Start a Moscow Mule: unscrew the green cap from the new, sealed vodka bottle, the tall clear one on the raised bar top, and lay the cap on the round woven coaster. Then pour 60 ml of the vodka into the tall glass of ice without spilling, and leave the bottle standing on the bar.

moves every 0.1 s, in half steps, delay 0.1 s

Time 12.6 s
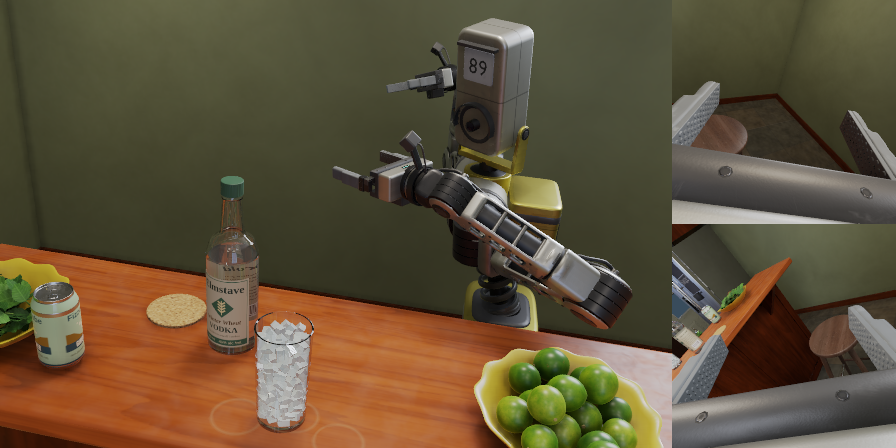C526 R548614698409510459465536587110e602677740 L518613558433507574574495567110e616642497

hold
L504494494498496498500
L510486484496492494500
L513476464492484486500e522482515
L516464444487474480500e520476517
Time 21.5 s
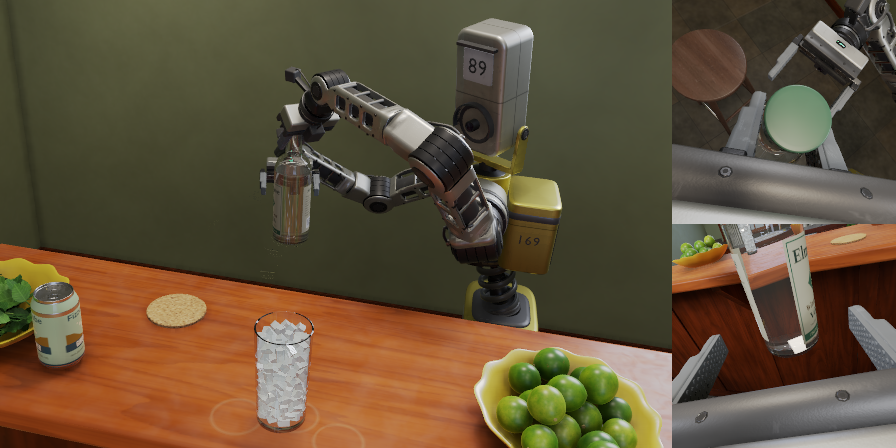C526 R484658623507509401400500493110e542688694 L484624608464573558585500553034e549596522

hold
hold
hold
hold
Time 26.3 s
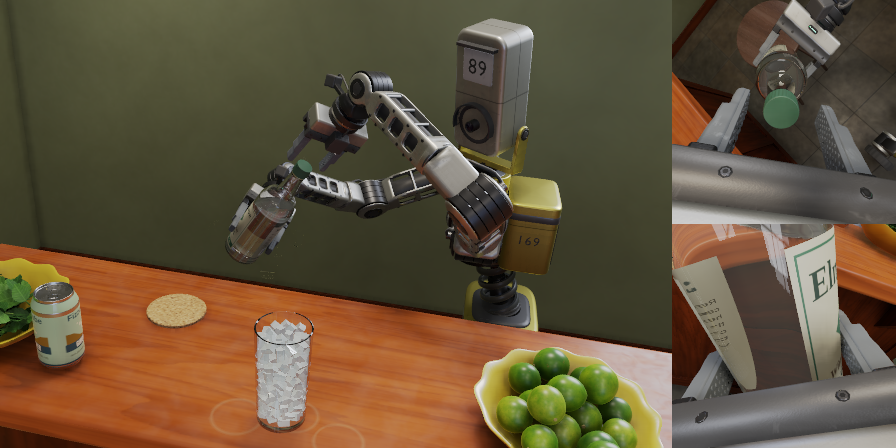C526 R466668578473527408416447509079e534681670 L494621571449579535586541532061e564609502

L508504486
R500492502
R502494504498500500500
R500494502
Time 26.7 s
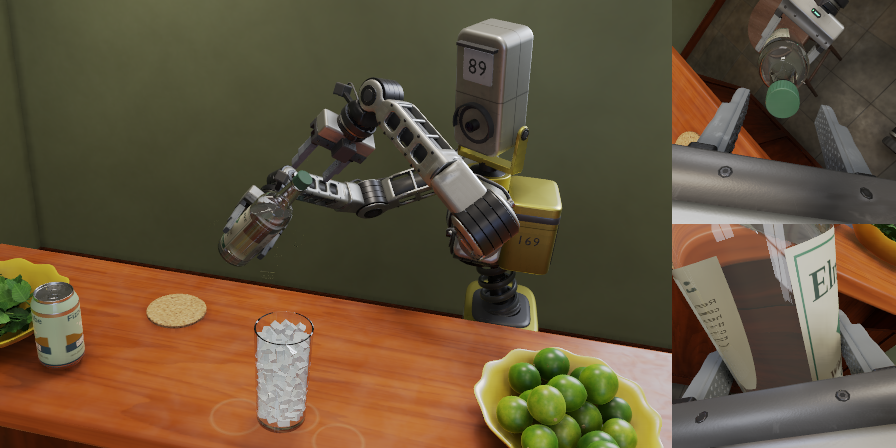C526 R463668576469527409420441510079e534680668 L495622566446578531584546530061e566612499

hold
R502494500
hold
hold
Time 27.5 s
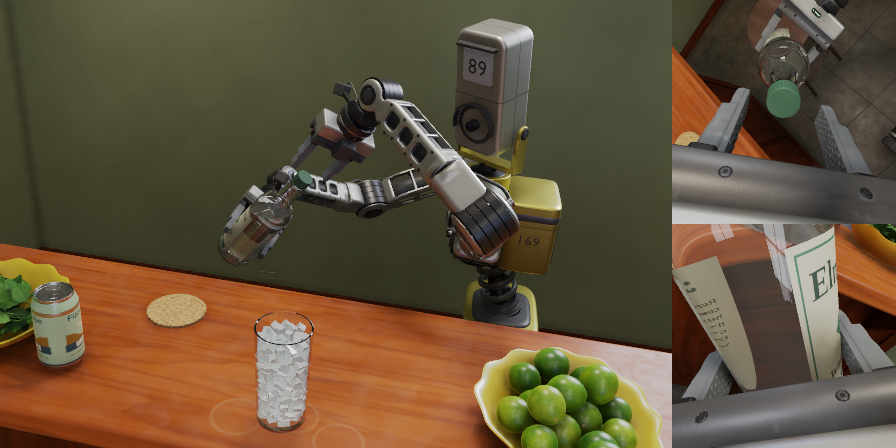C526 R463668576469527409420441510079e534680668 L495622566447579531584545530061e566612500

L478534509
L488522504
L498508502
hold
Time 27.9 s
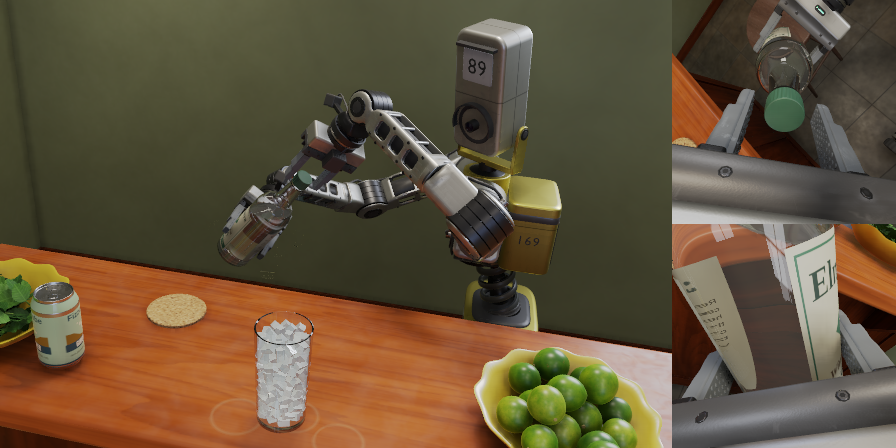C526 R463668576469527409420441510079e534680668 L491628567447579531584545530053e564613499

hold
L500498502500500500460
L502498502500500502460
L502498500500500502468
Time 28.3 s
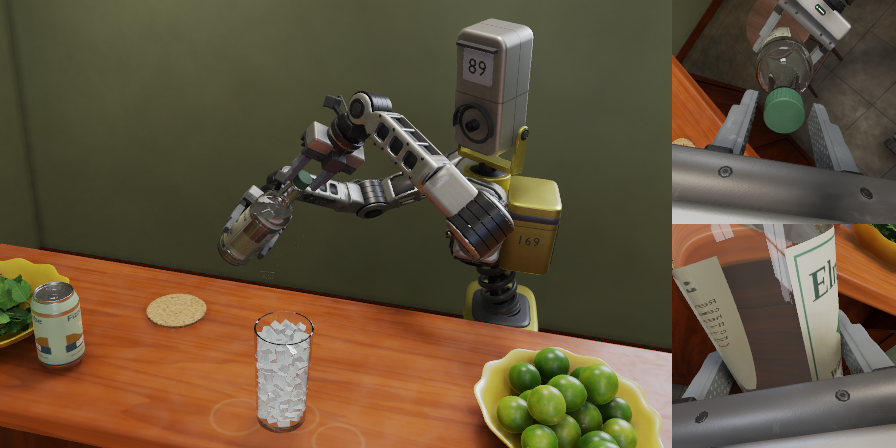C526 R463668576469527409420441510079e534680668 L491629567447579531584545530032e564613499

hold
L500500500504496498500
L502500500522468487500
L502498500543436477500e506494502
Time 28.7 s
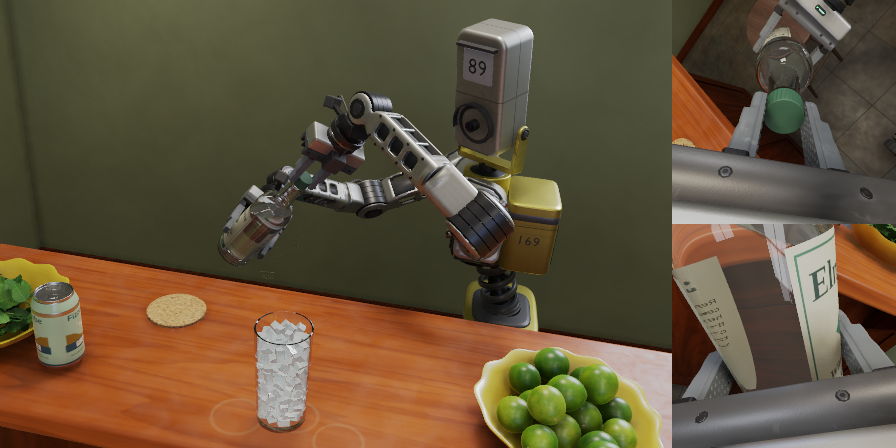C526 R463668576469527409420441510079e534680668 L491629567447579531584545531031e564613499

L502496500555418469500
L500498500557416466500
L502500500555418469500
L502498500553418469500
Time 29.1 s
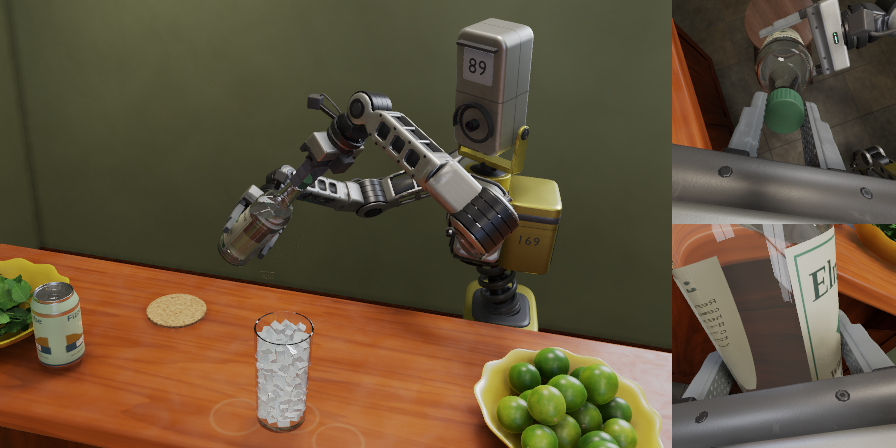C526 R463668576469527409420441510079e534680668 L491628567447579532561509579031e566611500

L502498500553420469500
L502498500553420469500
L502500500553420471500e518484510
L502498500553420471500
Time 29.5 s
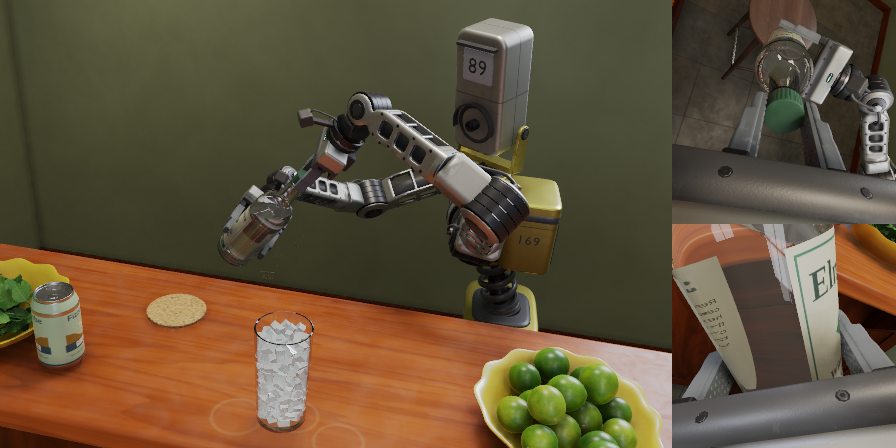C526 R463668576469527409420441510079e534680668 L491628567447579532505465594031e570607502

L502498500553420469500
L502498500553420469500
L502498500551420469500
L502498500551420469500
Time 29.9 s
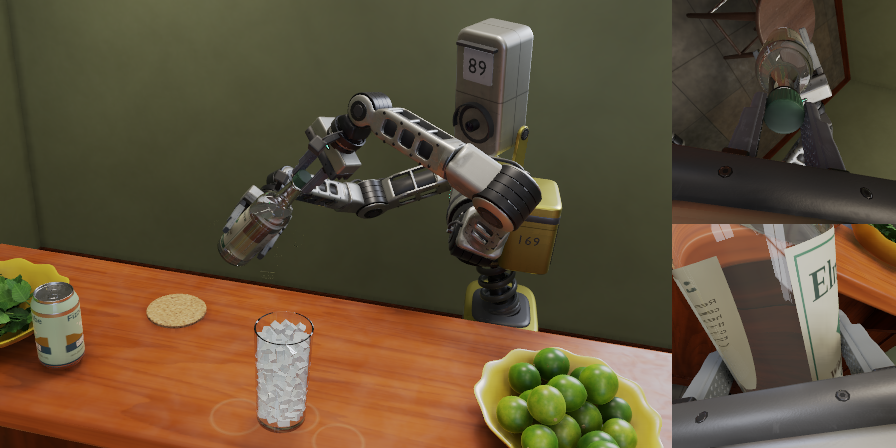C526 R463668576469527409420441510079e534680668 L491628567447578532446439559031e575603505

L502498500553420469500e514484516
L502500500553420469500e504496504
L502500498553420469500e504494506
L502500500549426471515
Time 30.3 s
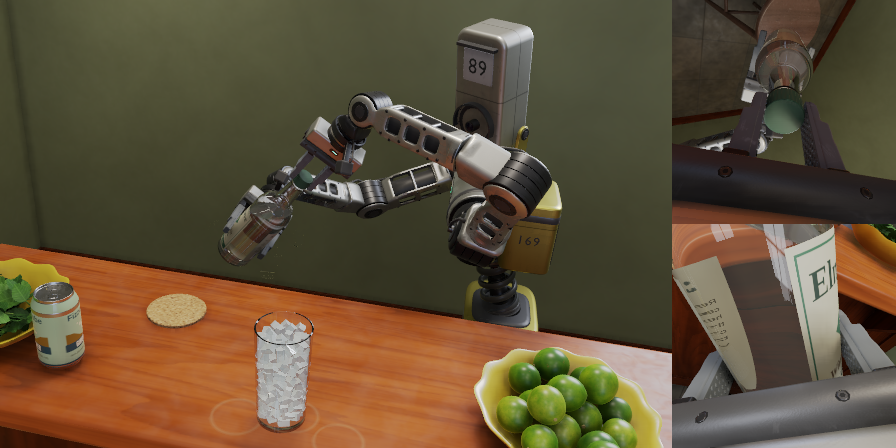C526 R463668576469527409420441510079e534680668 L492628567446578532416446493031e578600508

L502498500530452481500
L502498500510482492500
hold
L502500500496506502500
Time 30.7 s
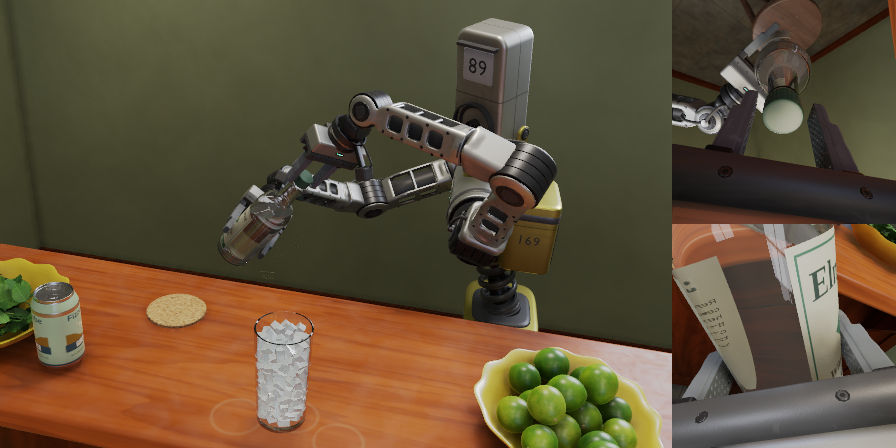C526 R463668577469527409420441510079e534680668 L492628567446578531420464452046e580597510

L502500502476536515500
L502500502453568527500
L502500500443584534500
L502498500441586536500
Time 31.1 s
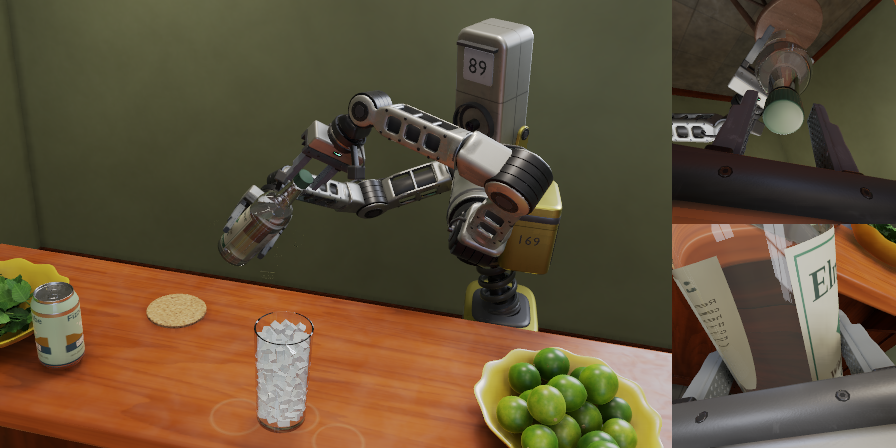C526 R463668577469527409420441510079e534680668 L492628567447579531415450481046e578599508

L502498500441588536500
L502500500441588534500
L502500500441586534500
L502498500441586536500e474526485
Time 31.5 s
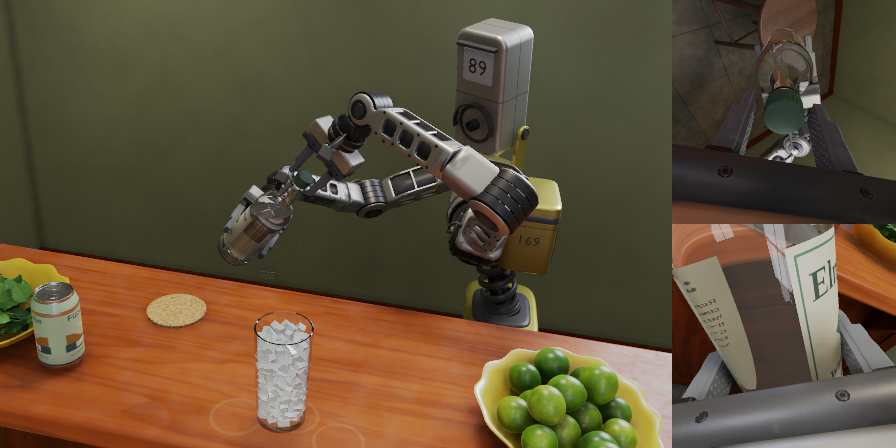C526 R463668576469527409420441510079e534680668 L492628567447579532443439555046e572605503

L502498502441586536500
L502500502441586536500
L502500500441586536500
L502498500441588534500
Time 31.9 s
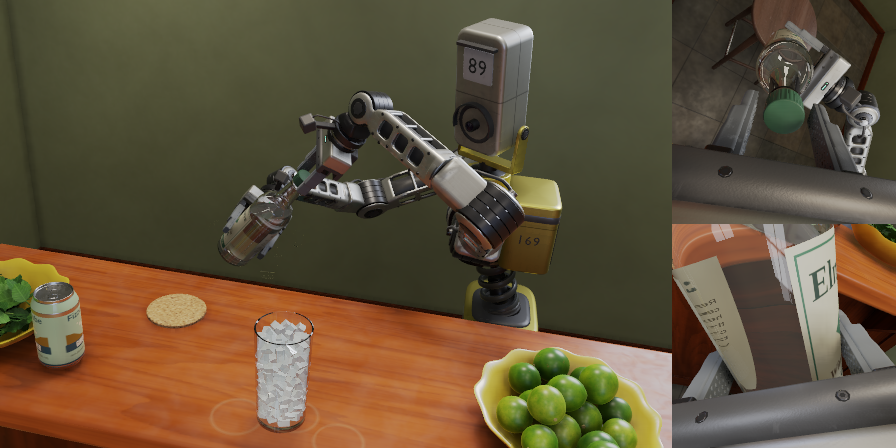C526 R463668576469527409420441510079e534680668 L492628567446578531506466594046e567610500

L502500500441588534500
L500500502441586536500
L502500500441586536500
L502498500441586534500
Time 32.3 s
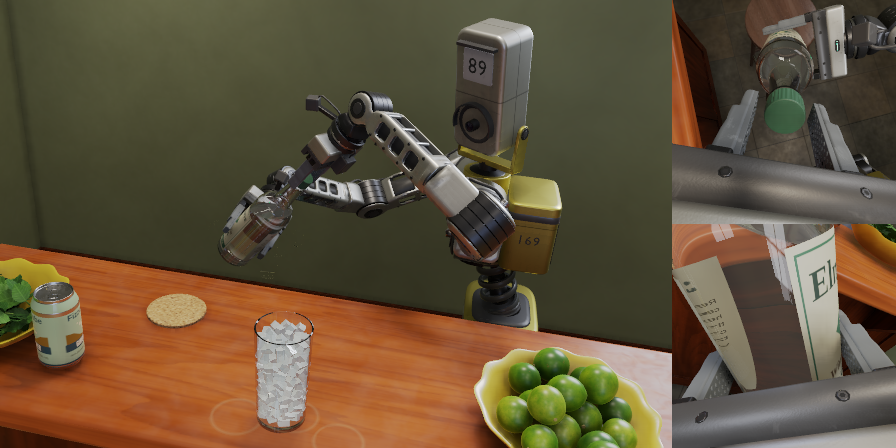C526 R463668576469527409420441510079e534680668 L491628567446578531565515574046e564613499

L502498500441586534500
L502498502441588536500e484514496
L502500502441588536500
L502500500441586534500
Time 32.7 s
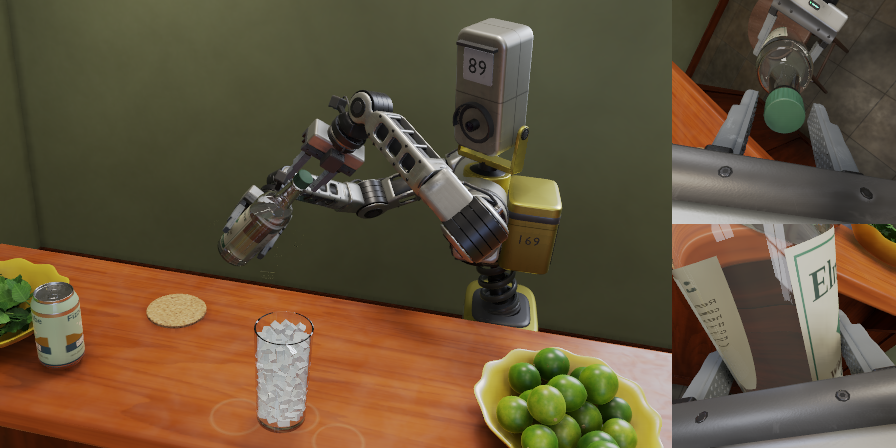C526 R463668576469527409420441510079e534680668 L492628567446578532584554508046e561616498

L502498500441586534500
L502498500445582533500
L502500500465552521500
hold
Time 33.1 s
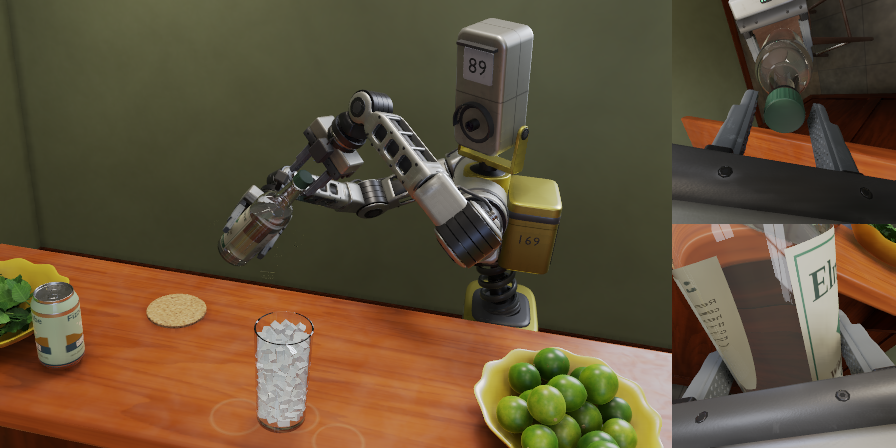C526 R463668577469527409420441510079e534680668 L492628567446578532551560438046e559618498

hold
L502498502500500500500
hold
L502498500496506504500
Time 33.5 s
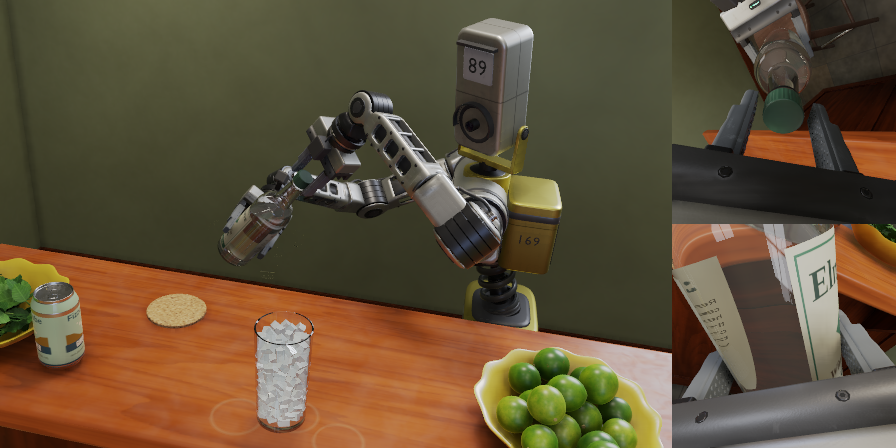C526 R463668576469527409420441510079e534680668 L492628567447578532543557431046e559617498

L502498500476536515500
L502498500459562525500
L502500500466548519500
hold
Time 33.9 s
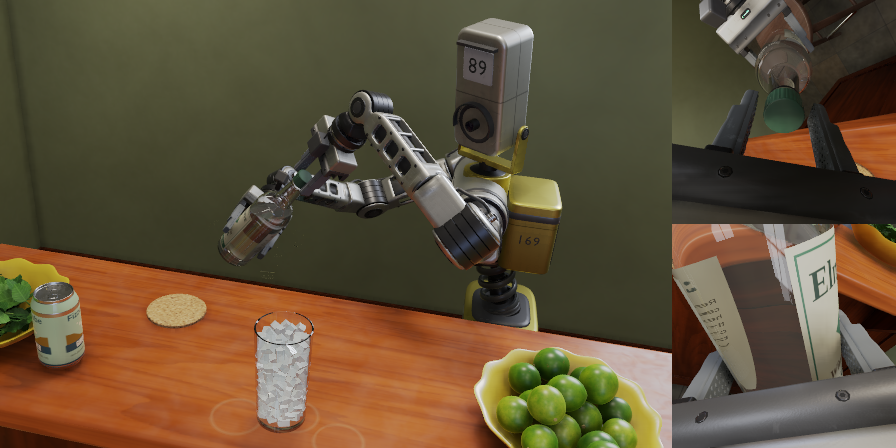C526 R463668576469527409420441510079e534680668 L492628567446578532519548415046e559618498

hold
L502498502500500500460
L500500502500500500460
L500500500500500500466
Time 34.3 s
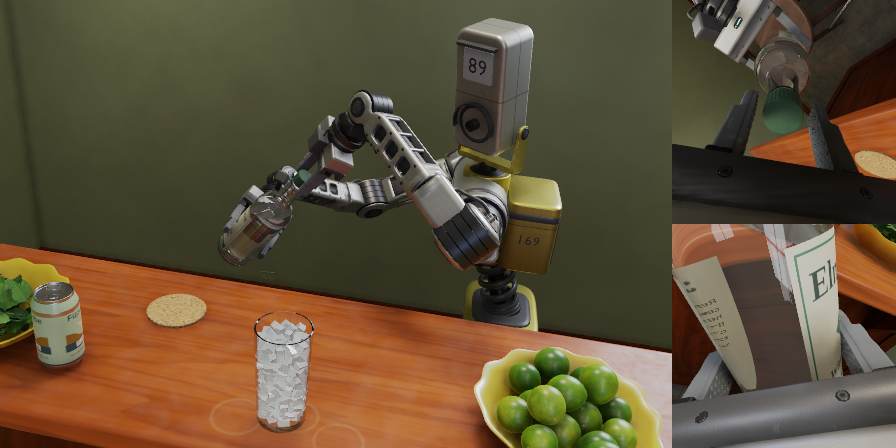C526 R463668576469527409420441510079e534680668 L492628567447578532511543410034e559618498

L502500500
L502498500504494498500
L502498500524464487500e498502500
L502498500547432475500
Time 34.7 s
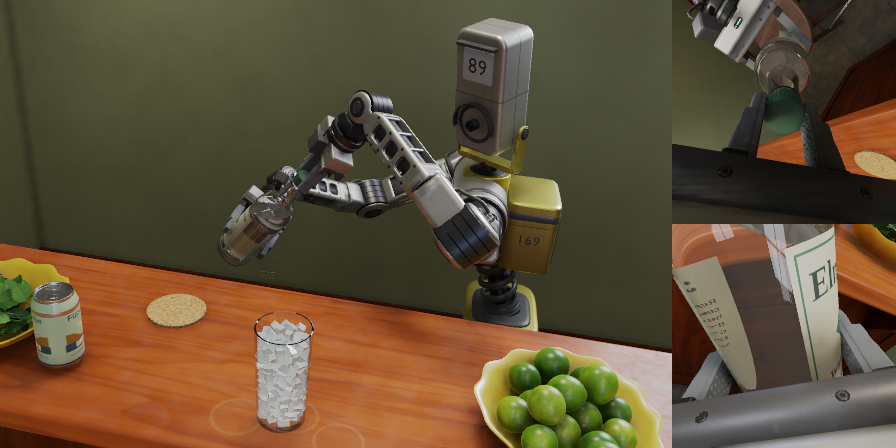C526 R463668576469527409420441510079e534680668 L492628567447579531512544411032e559618498

L502500500557416468500
L502498500559412466500
L502498502559412466500
L502498500559412466500
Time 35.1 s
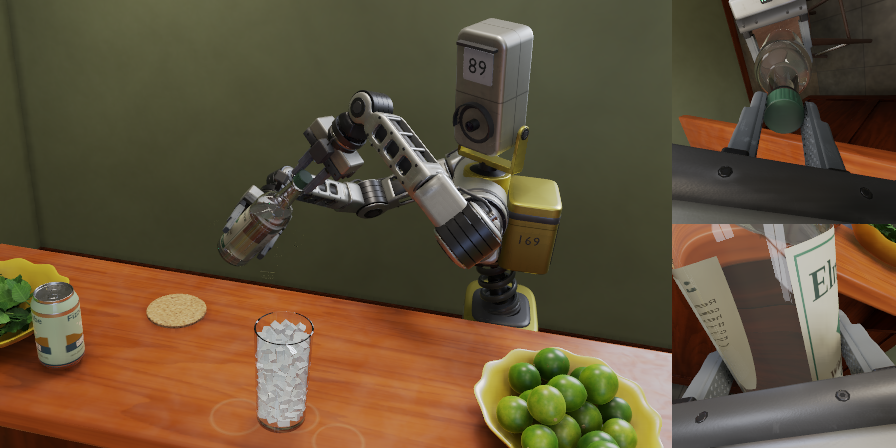C526 R463668576469527409420441510079e534680668 L492628567447578532564562454032e560617498

L502498500559412466500
L502498500557412466500e508492502
L502498500557412466500
L500500500559412466500
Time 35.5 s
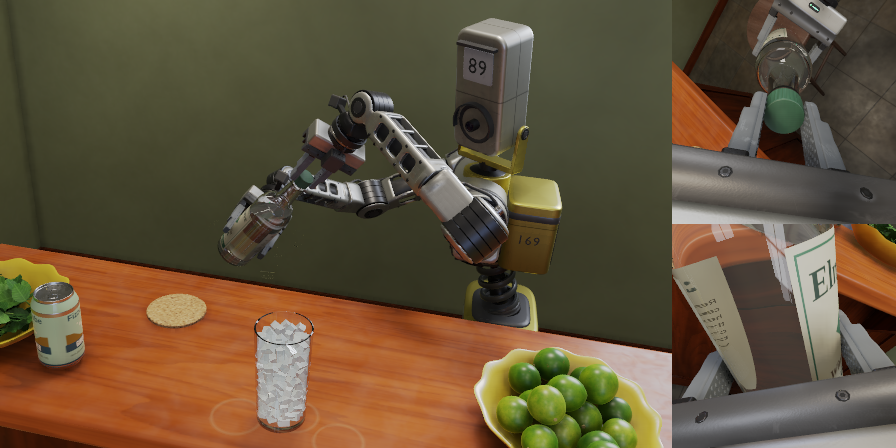C526 R463668576469527409420441510079e534680668 L492628567447578532584545529032e562615498

L502498498559412466500
L502498498557412464500
L502498500557412464500
L502498500557412464500
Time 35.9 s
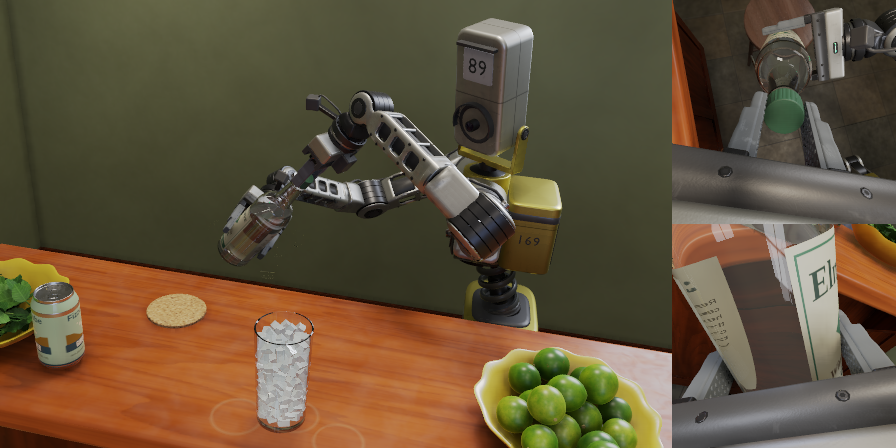C526 R463668576469527409420441510079e534680668 L492628567447578532552500586032e565613499

L504500500557412464500e514486508
L504498500557412464500
L502498500557412464500
L502498500557412464500
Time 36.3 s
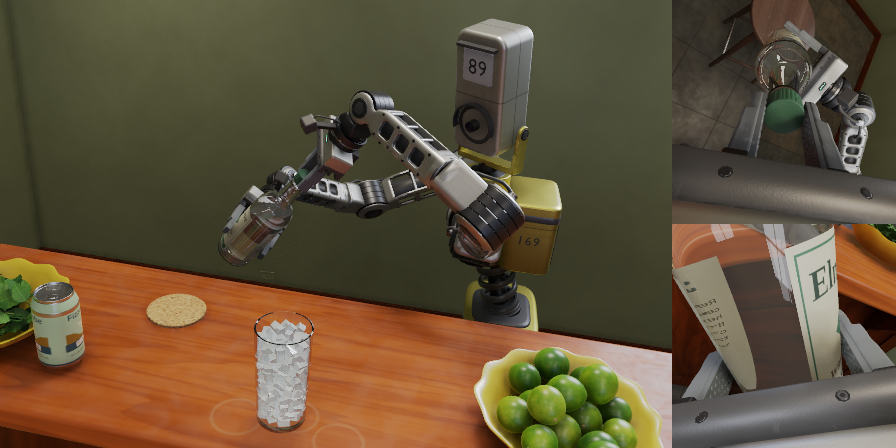C526 R463668576469527409420441510079e534680668 L492628567446578532486454588032e568610500

L504500498559414464500
L504500498559414464500
L504498500557412464500
L504498502557412464500e525470521
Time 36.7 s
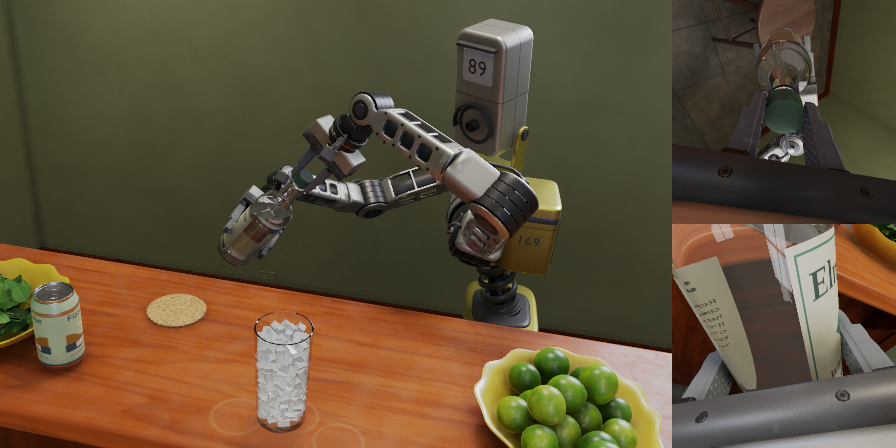C526 R463668576469527409420441510079e534680668 L492628567446578532430437535032e574605503

L504498502559414464500
L504498498555420467500
L506492498535450479500
L508488498514482492500
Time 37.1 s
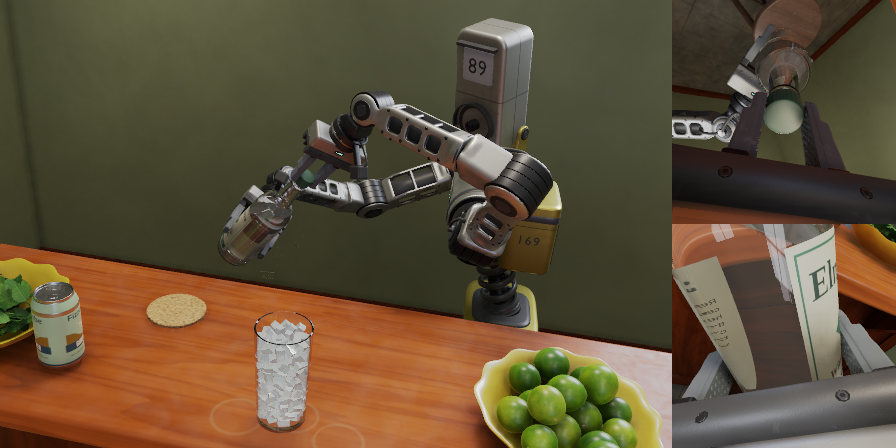C526 R463668576469527409420441510079e534680668 L492627567446578532418459461032e579599508

L508492498
L504496498
L502498500498500500500
hold
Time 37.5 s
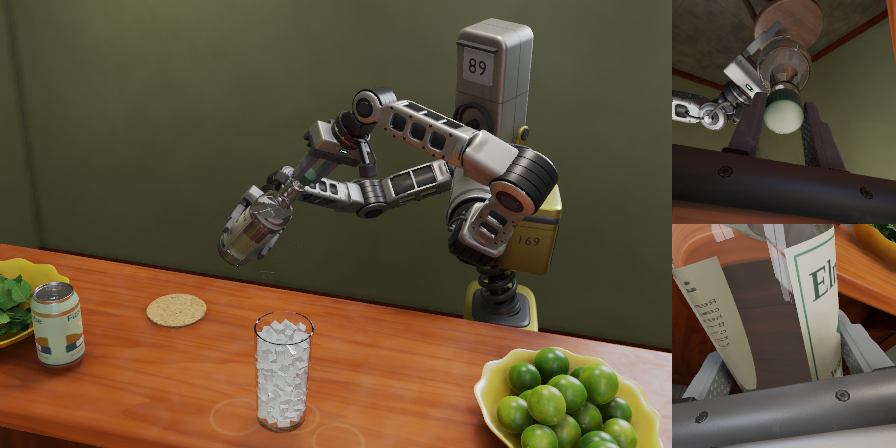C526 R463668576469527409420441510079e534680668 L493626566447578532420465452032e581598509

hold
L508490496
L516480490
L513472478494506502500
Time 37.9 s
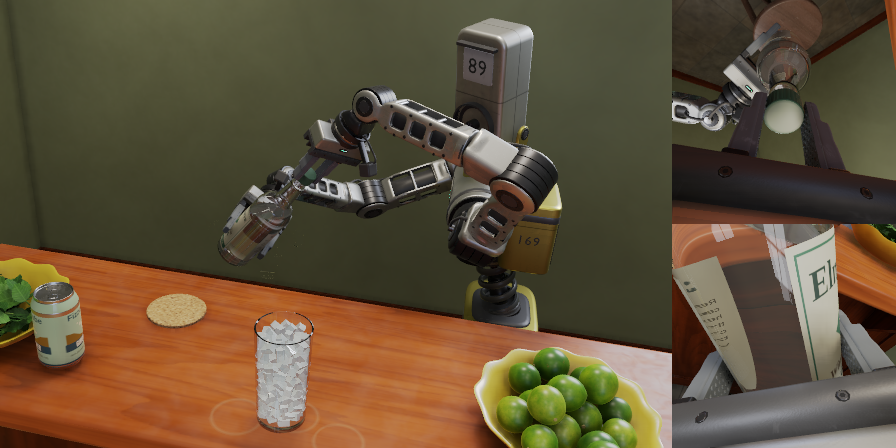C526 R463668576469527409420441510079e534680668 L494625566447579531420465452032e581598509

L505474462486512502500
L485486444478520505500
L462502429468528507500
L446516419460534507500
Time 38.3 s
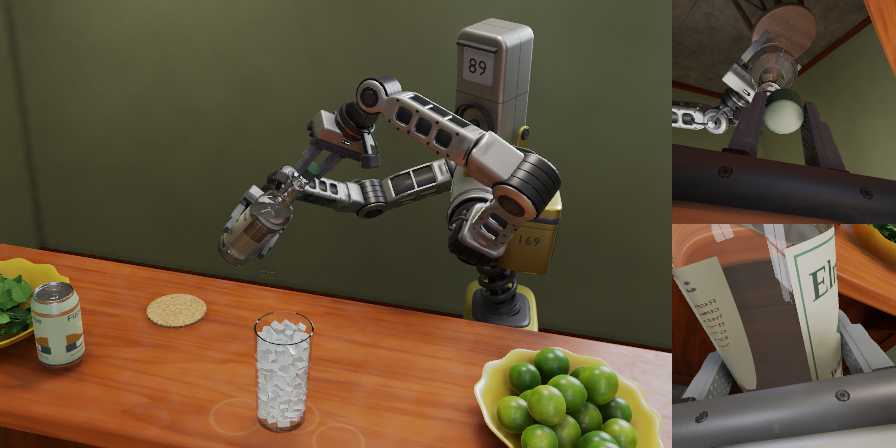C526 R463668577469527409420441510079e534680668 L494620558448580529417459463032e581600507

L438524418458536505500
L436528420458540505500
L436532422456540503500
L436536424456540501500
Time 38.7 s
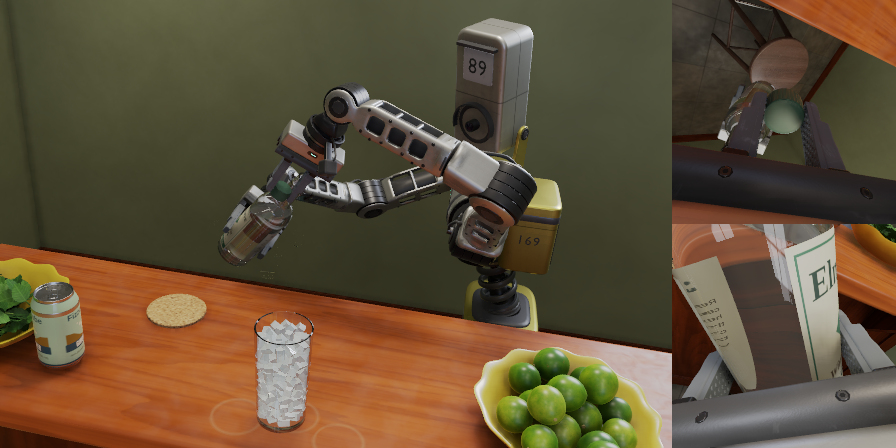C526 R463668577469527409420441510079e534680668 L481625541451585518413450500032e571603505

L434538428458542501500
L434540432458544499500
L436542434460544497500
L436544438460544497500
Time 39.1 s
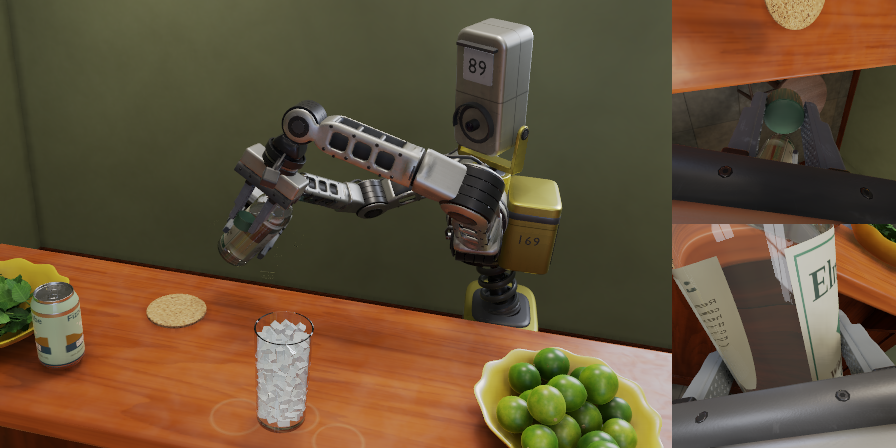C526 R463668576469527409420441510079e534680668 L466634525455589506420457541032e559604507

L436546442460544495500
L441548446462542493500
L445546453466540493500
L455538463472532495500
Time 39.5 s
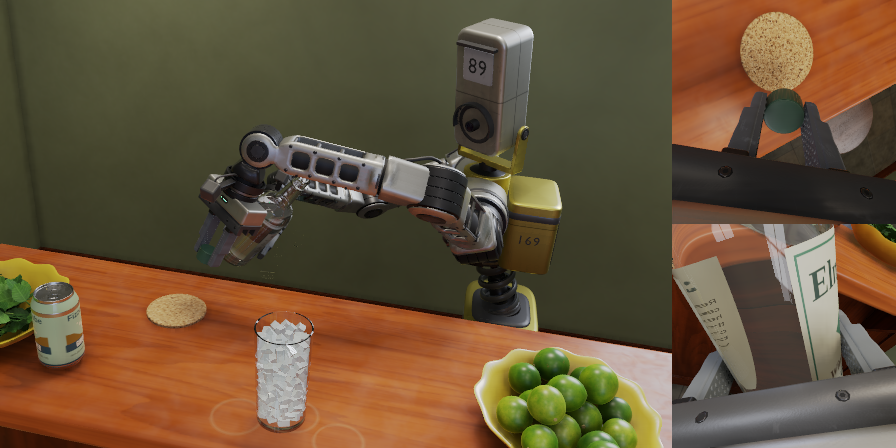C526 R463668576469527409420441510079e534680668 L453644512460591494437477574032e546607511

L467526473480524495500
L484512486490512498500
L496504496496504500500
hold
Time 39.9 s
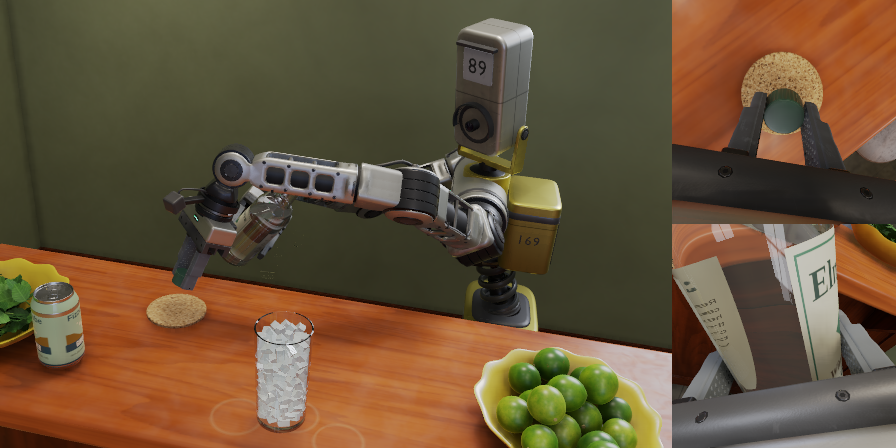C526 R463668576469527409420441510079e534680668 L445651506462591487451492587032e538610515

hold
L500504502502500496500
L500512500506500490500
L500522498508500484500
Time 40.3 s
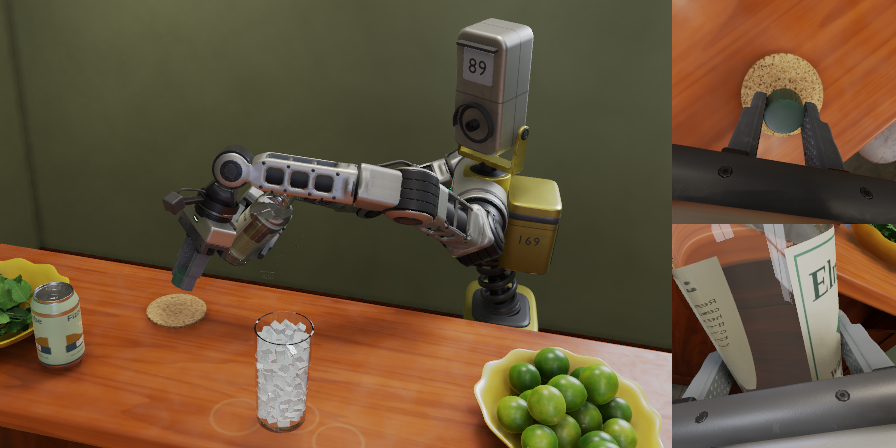C526 R463668576469527409420441510079e534680668 L445651506462592487451492587032e538610515

L500530498509500478500
L500536498509500476500
L498538498509502478500
L500532500508502484500
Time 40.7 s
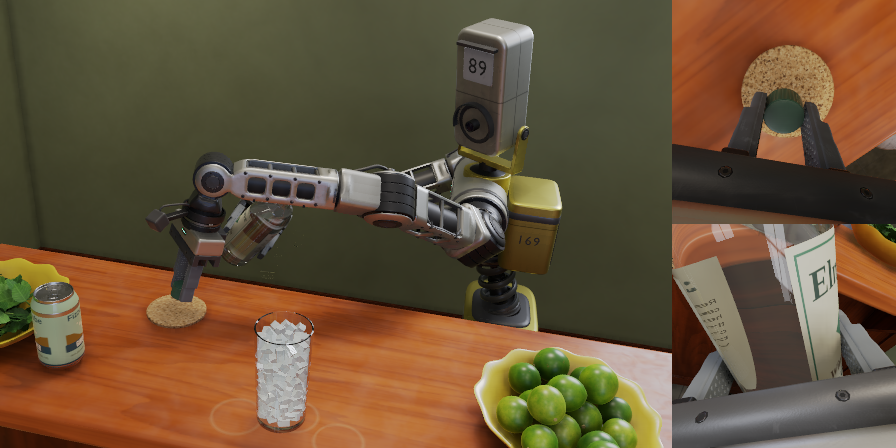C526 R463668576469527409420441510079e534680668 L445657505477597493450494586032e528615521

L502526500506500490500
L502516500502500496500
L502510500500500498500
hold
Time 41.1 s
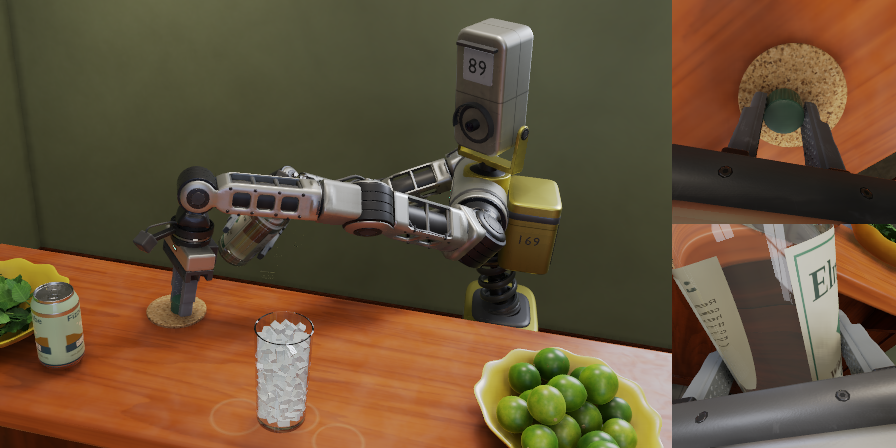C526 R463668576469527409420441510079e534680668 L445663505485599497450495587032e522621525

hold
L500500500500500500500
hold
hold
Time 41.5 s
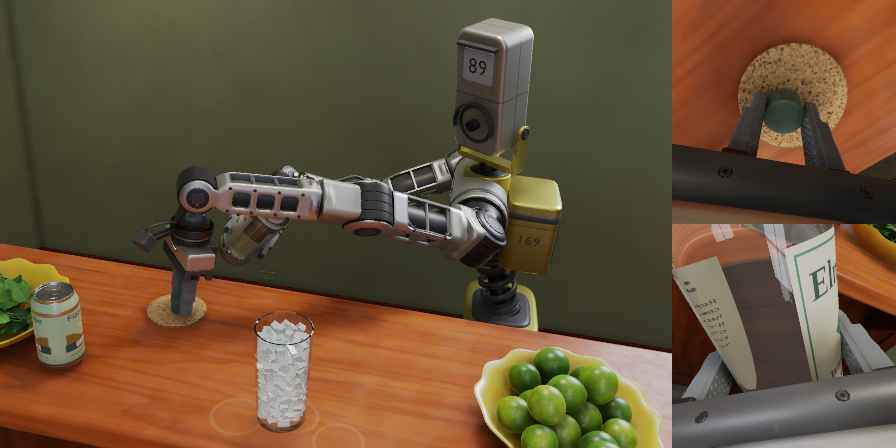C526 R463668577469527409420441510079e534680668 L445663505486599497450495587032e521621526

hold
R508488508498498498500 L502500498500500500534
R518478514498498494500 L502498498500500500540
R533464525496496490500 L502486500
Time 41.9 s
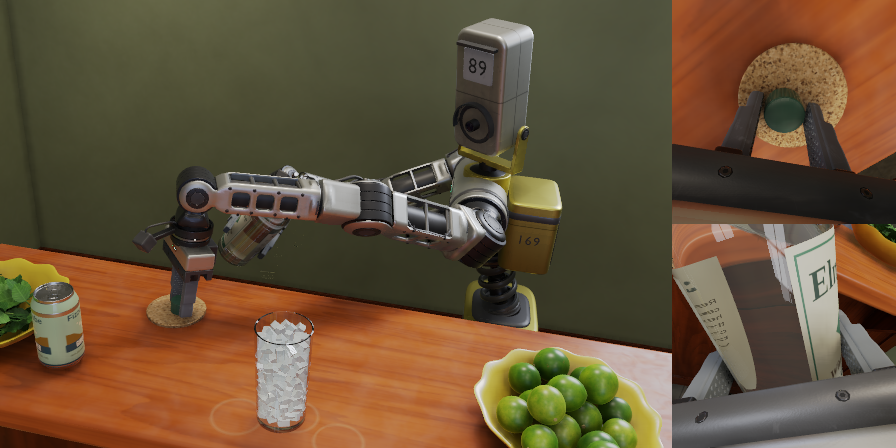C526 R464668577469527409420441510079e534680669 L445663505486599497450495587053e521621526

R545452533494494486500 L504470504500500502538
R551446541494492482500 L512452514502506504500
R557442542492492482500 L521436525506514506500
R559436544492492482500 L535432543510524510500
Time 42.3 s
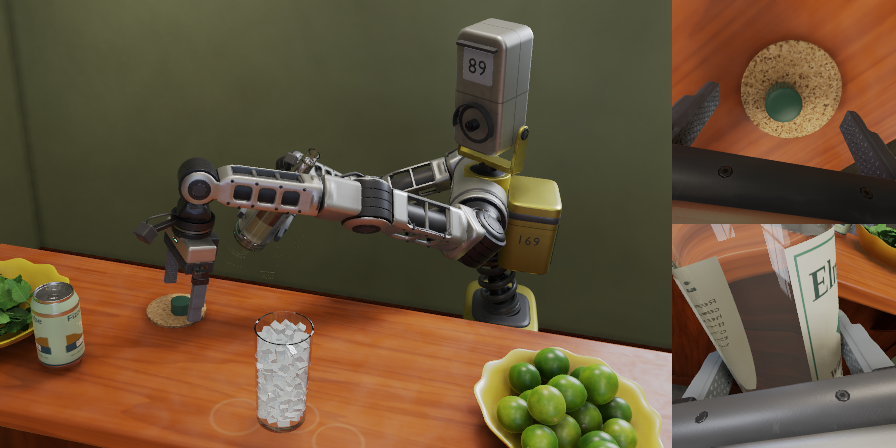C526 R472660583475526407414450508079e534680676 L445658506484599498452494587110e522619526

R559436544492492482500 L548434561514532514500
R559436544492492482500 L558440570518538516500
R559438544491490480500 L560444578520542517500
R557440544493490480500 L560448582521544521500
